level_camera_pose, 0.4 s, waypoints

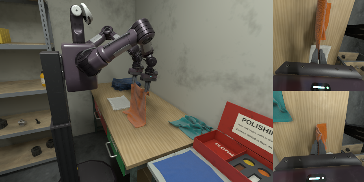R 84 345 967, -9 99 -5, -89 -11 -44, 4. L -10 346 1155, -10 99 -4, -89 -11 -44, 4. Base. Camera 1441, 1 34 94, 100 -3 0
R521586492491599495411489456004 L497586539490599496411489456004 B500500500

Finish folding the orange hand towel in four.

R542614502506600503411507456000 L518614549506600504411507456000
